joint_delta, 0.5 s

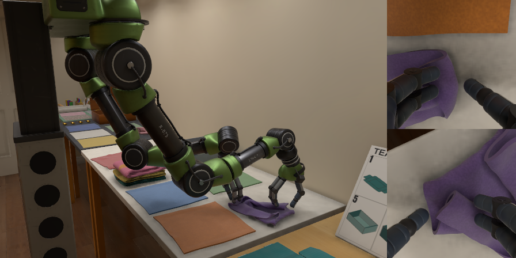R joints 1 24 84 -8 -81 -165, 627 -240 37, -20 6 -98, -93 29 21, 50, tips 0 -34 145, 12 33 146, -12 33 146. L joints -40 22 85 -29 -113 -65, 512 -95 29, 10 -24 -97, 15 96 -22, 27, tips 0 23 146, 12 -21 146, -12 -21 146. Torso joints 589. Base. Camera -153 -1022 538, 47 86 -21, 88 -48 -3

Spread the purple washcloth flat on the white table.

R500497493500511502499t500501500i500499500m500500500 L500498492502509505499t500499500i500500500m500500500 B500500500
